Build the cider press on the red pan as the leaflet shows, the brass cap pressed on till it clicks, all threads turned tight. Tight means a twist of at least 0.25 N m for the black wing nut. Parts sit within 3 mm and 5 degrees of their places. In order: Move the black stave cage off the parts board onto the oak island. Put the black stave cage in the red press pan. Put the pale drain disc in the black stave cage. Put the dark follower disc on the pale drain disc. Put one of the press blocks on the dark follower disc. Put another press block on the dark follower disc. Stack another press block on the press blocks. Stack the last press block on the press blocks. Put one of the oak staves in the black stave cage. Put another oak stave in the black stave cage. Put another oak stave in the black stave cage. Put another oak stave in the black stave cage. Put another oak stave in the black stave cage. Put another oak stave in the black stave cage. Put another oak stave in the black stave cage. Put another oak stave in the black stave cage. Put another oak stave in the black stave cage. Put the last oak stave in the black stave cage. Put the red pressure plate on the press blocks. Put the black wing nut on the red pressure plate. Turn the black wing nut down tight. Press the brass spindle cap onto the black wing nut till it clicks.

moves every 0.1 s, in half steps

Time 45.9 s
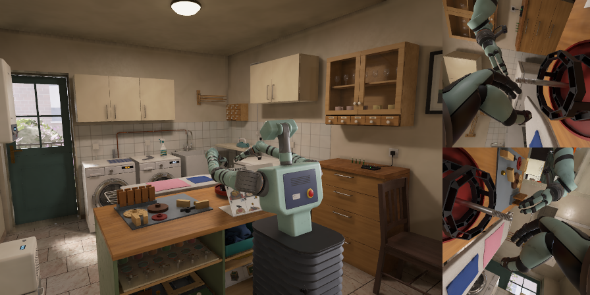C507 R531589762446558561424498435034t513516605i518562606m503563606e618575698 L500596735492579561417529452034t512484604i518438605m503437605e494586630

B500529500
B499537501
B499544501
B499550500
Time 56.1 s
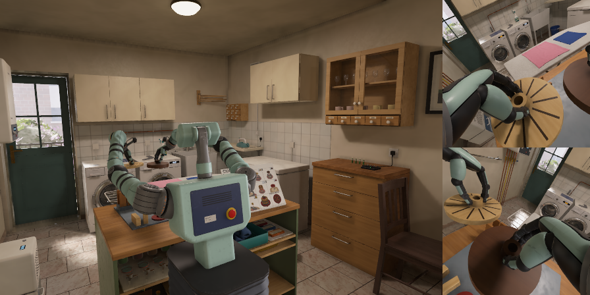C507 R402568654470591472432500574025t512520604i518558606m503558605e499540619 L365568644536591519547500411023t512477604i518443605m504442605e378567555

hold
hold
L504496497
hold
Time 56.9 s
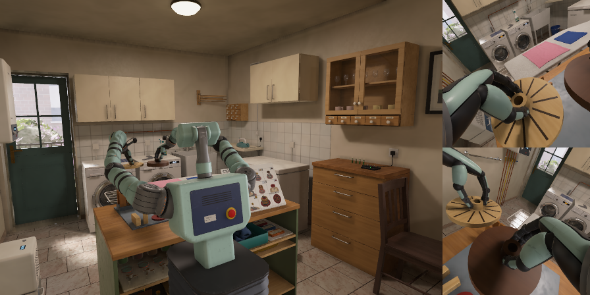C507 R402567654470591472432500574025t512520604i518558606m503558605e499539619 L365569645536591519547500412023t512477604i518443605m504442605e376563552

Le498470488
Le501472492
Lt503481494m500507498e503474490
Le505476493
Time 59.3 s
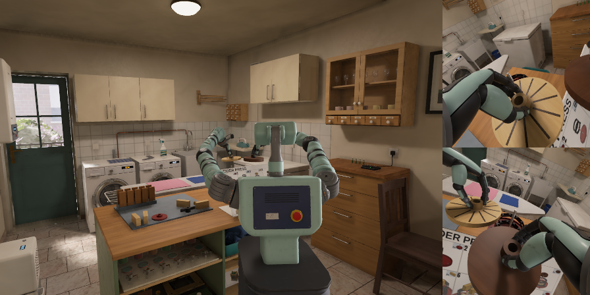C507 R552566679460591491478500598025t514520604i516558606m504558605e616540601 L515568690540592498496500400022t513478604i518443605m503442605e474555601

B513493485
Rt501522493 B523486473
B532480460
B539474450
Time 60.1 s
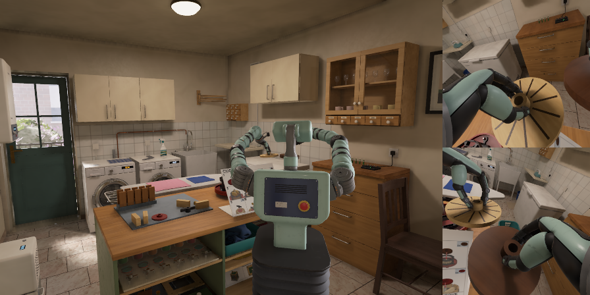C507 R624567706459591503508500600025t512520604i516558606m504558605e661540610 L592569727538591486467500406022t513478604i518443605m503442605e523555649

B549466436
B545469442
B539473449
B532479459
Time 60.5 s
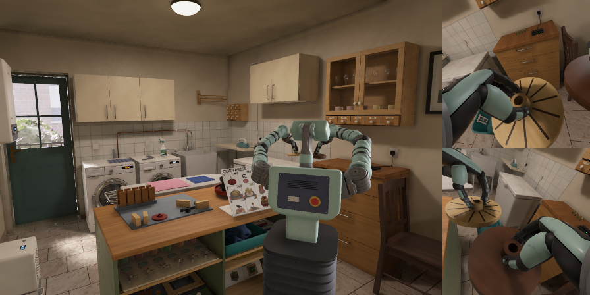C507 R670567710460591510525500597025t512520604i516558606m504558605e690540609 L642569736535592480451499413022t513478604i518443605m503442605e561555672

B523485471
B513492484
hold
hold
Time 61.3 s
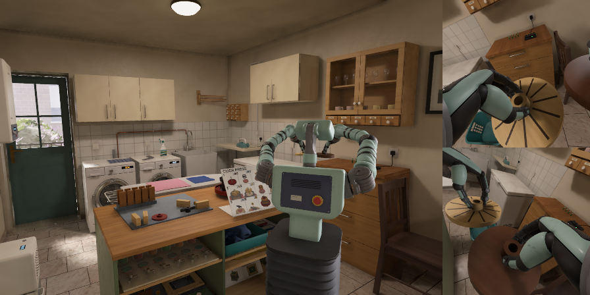C507 R680567709461591512529500596025t512520604i516558606m504558605e699540608 L653569737534591478448500415022t513478604i518443605m503442605e575555678

hold
hold
hold
hold
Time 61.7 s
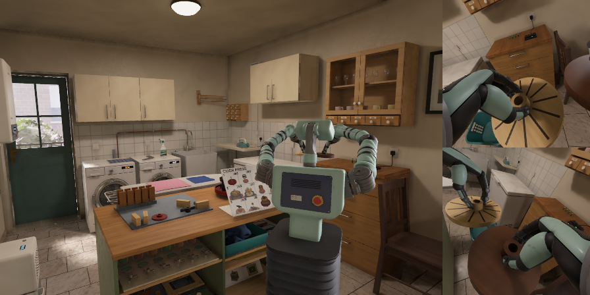C507 R680566709461591512529500596025t512520604i516558606m504558605e699540608 L653568736535591479448500415022t513478604i518443605m503442605e574555678

Rt501521493i501483494m500497499 L472500499500492500500t501481494m501507497
L441504501500484500500
L415504503500478500500
L397504503500474500500
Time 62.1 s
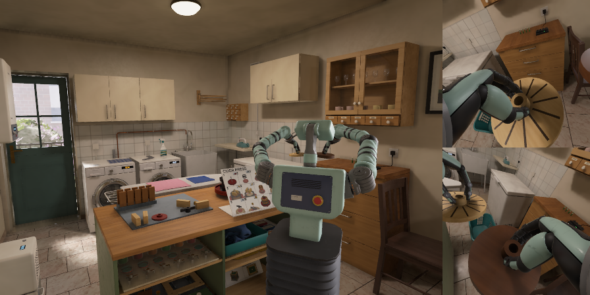C507 R680567709461591512529500596025t510520604i518558605m504559605e699540608 L639570738537591484460500408022t512478604i518443605m504442604e560556680

L393504505500472500500
Rt505521493i499484495m500495499 L395506505498472500500
L397506505498474500500
L397506505500474502500
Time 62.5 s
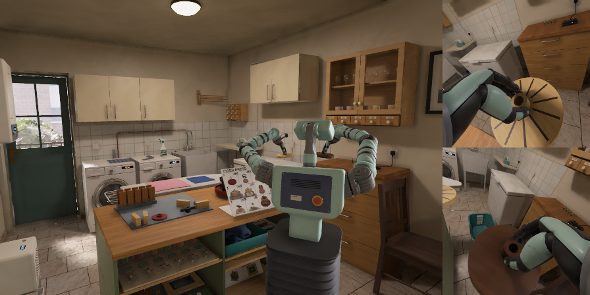C507 R680567709461591512529500596025t510520604i519558605m504559605e699540608 L616572740541591492480501402022t512478604i518443605m504443604e539556677

L397506505500472502500e433494473
Rt505521494 L397506505498472502500
L397504505498472500500
L399506505500472500500
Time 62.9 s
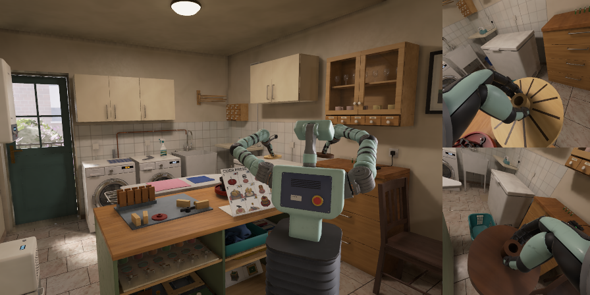C507 R680567709461591512529500596025t511520604i519558605m504558605e699540608 L592574742541591501502500400022t512478604i518443605m504443604e523556670

L399506505500472502500
Rt505522493m500496499 L399504505500472502500
L399504505500472502500
L399506505500472502500t503480494m501506498
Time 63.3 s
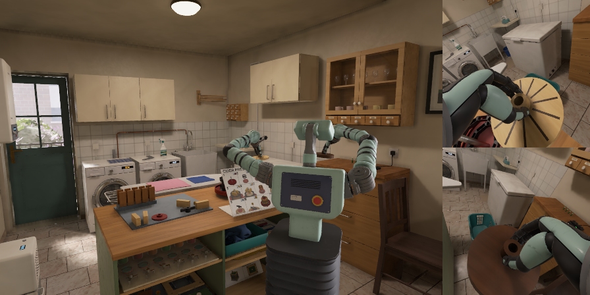C507 R680567709461591512529500596025t512520604i519558605m504558605e699540608 L570577745540591509523500403022t512478604i518444605m504443604e512556662

L399506505500472500500
L399504503500472500500
L401506504500472502500
L401506506500472502500
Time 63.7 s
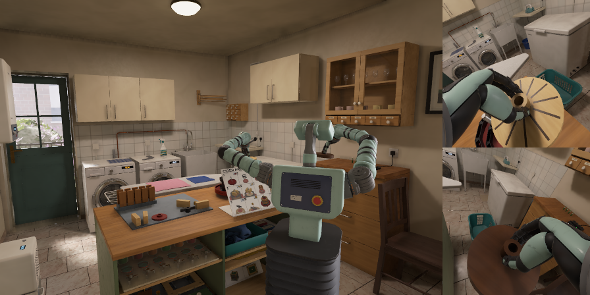C507 R679567709461591512529500596025t512520604i519558605m504558605e699540608 L547579747537591517543500410023t513478604i519444605m505443604e505557655

L399506505500472500500
L401506506500472500500
L403510506500474502500
L411518505502476502500
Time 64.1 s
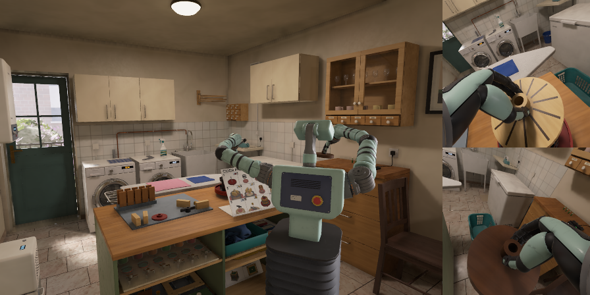C507 R680567709461591512529500596025t512520604i519558605m504558605e699540608 L524582749533591524561500421023t513478604i519444605m505443604e501557650

L437528502502482500500
L466532498500488500500
L484518496
hold
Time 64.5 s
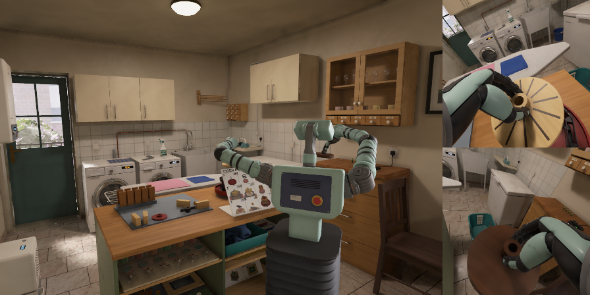C507 R680567709461591512529500596025t512520604i519558605m504558605e699540608 L517588750531591527567500425023t513478604i519444605m505443604e499557648

hold
hold
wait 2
L504494497
hold
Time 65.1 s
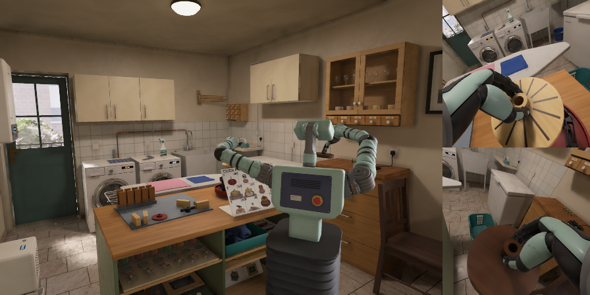C507 R679567709461591512529500596025t512520604i519558605m504558605e699540608 L517588750531591527567500425023t513478604i519444605m505443604e499557648

hold
hold
Rt505522493i498483495 L504504497500500502500
L507512495502500502500
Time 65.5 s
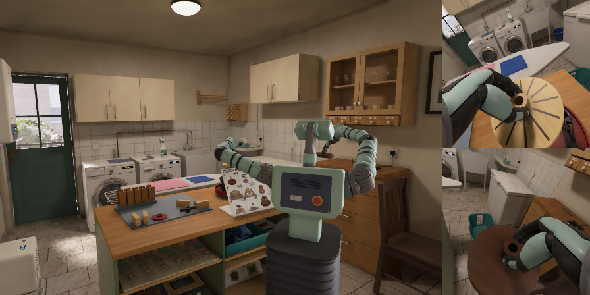C507 R680567709461591512529500596025t513520604i518558605m504558605e699540608 L518589750530591527566500425023t513478604i519444605m505443604e499558648

L504522497t503479493i498515495
L502532498
L502548498
L502566496
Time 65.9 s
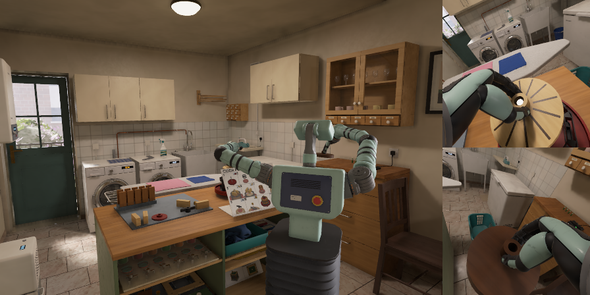C507 R680567709461591512529500596025t515520604i517558606m504558605e699540608 L518598750530591528566501425023t513478604i517443605m504443604e499558648

L500580496
Rt501522493 L500590496i499514496m500505498
L500594496
L500590496
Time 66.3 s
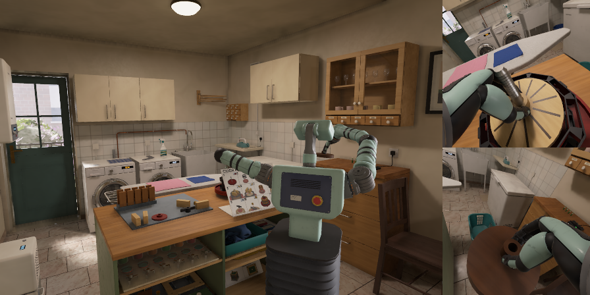C507 R680567709461591512529500596025t514520604i517558606m504558605e699540608 L518618750530591527566501425023t514478604i517443605m504443604e499561650

L500580496
L500566496e513516524
L501546494
L502524496
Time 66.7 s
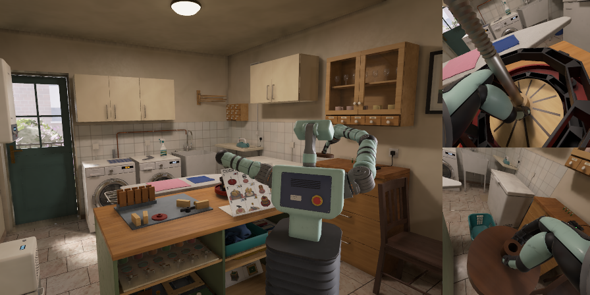C507 R679567709461591512529500596025t513520604i517558606m504558605e699540608 L518634750530591527566501425023t514478604i516443605m504443604e501564654

L500510496t501480493
hold
hold
Rt501521494
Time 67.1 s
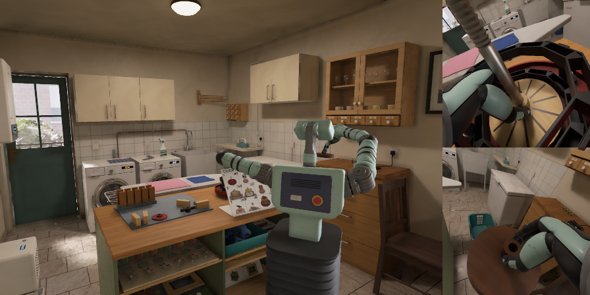C507 R680567709461591512529500596025t513520604i517558606m504558605e699540608 L518636750530591527566501425023t514478604i516443605m504443604e502565654

hold
Lt500480494
Lt500489497i500508498m500503499
Lt501500500i500501500m500501500
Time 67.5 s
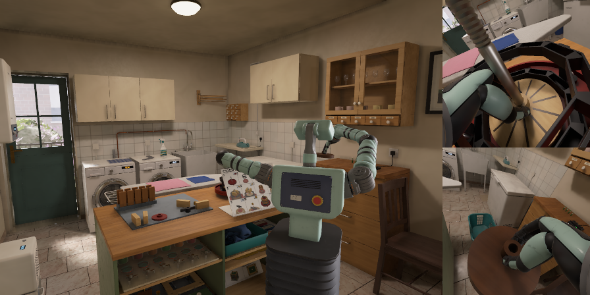C507 R680567709461591512529500596025t512520604i517558606m504558605e699540608 L518636750530591527566501425023t514479604i517443606m504443604e502565654

Lt500501500i500499500m500499500
Lt500501500i500498500m500498500
Lt500501500i500498500m500497500
Lt500502500i500497500m500497500
Lt499508500i500493500m500493501
Lt499506500i501494500m500495501
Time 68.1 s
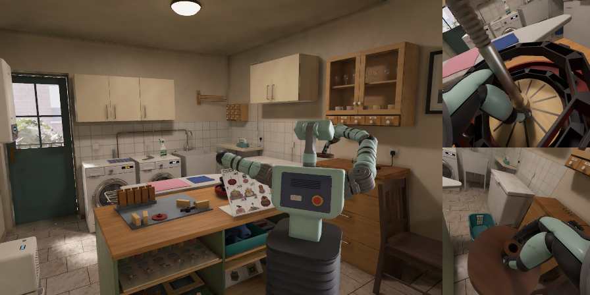C507 R680567709461591512529500596025t512520604i517558606m504558605e699540608 L518636750530591527566501425033t514483605i517438606m504438604e502565654

L500496496i501497500
Lm500498501
L500484498m500498501
L500460498
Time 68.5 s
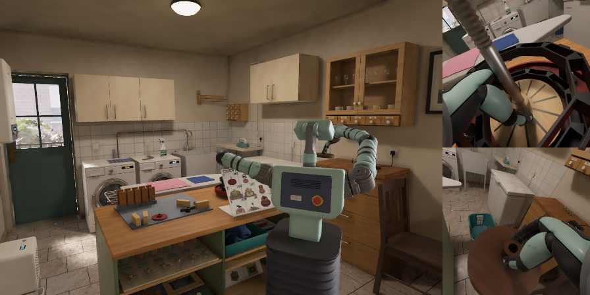C507 R680567709461591512529500596025t512520604i517558606m504558605e699540608 L518635750530591527566501425040t513487604i518434606m504434605e501565654

L500438496
L501424494
L502418496
L502418498m500501500
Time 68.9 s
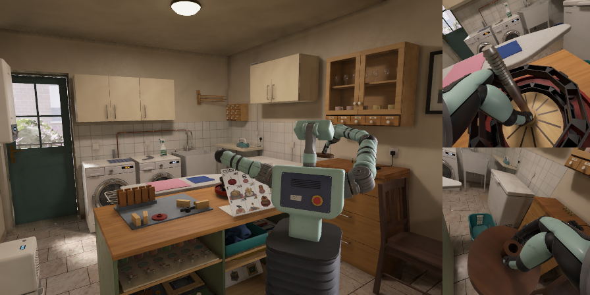C507 R680567709461591512529500596025t512520604i517558606m504558605e699540608 L518620750530591528566501425040t513487604i518434606m504434606e500561650

L500418498
L500418498
L500418496
L502418496
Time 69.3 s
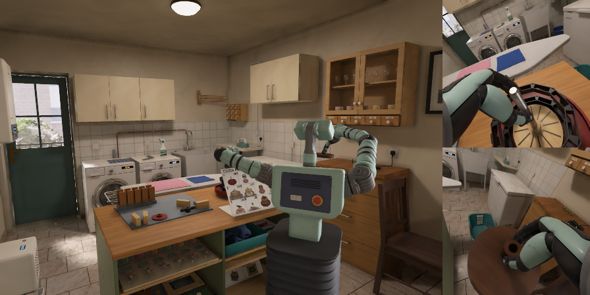C507 R680567709461591512529500596025t512520604i517558606m504558605e699540608 L518602750530591527566501425040t513487604i518434606m504435605e499559648

L502426496
L502440498
L500458498
hold
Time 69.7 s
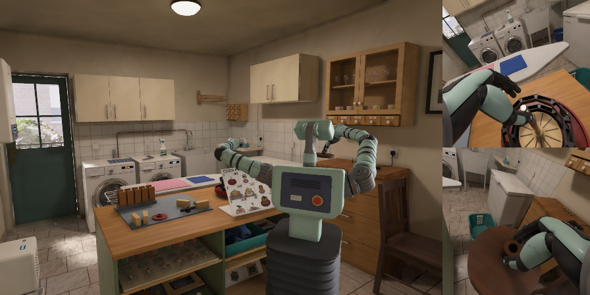C507 R680567709461591512529500596025t512520604i517558606m504558605e699540608 L518590750530591527566501425040t513487604i518434606m504435605e499557648

L500492496
hold
hold
B500499501
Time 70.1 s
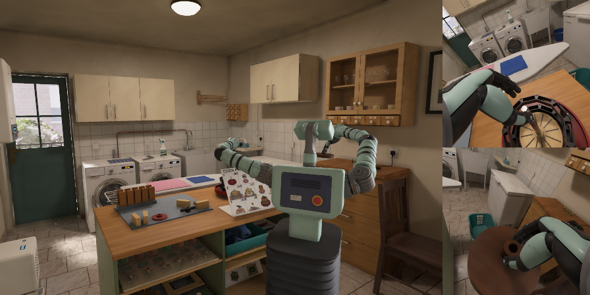C507 R679567709461591512529500596025t512520604i517558606m504558605e699540608 L518589750530591527566501425040t513487604i518434606m504435605e499557648

B500498505
L502496496 B501497511
Rt504522493 B501495517
B501493523
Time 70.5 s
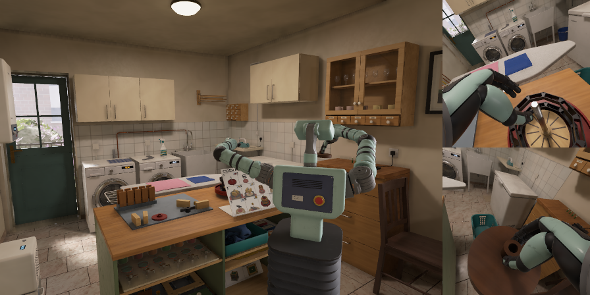C507 R675567712460591510525500597025t512520604i517558606m504558605e699540611 L512589746529591529569501428040t513487604i518434606m504435605e498557644

B501492528
B501490534
B501488539
B502487544
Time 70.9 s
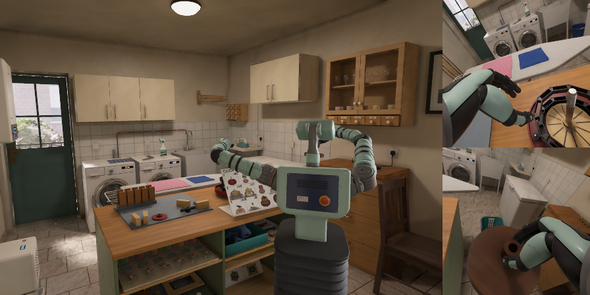C507 R663567717460591506514500599025t512520604i517558606m504558605e698540619 L497589733525591532577501436040t513487604i518434606m504435605e495557631

B502485549
B502484554
B503483558
B503481562
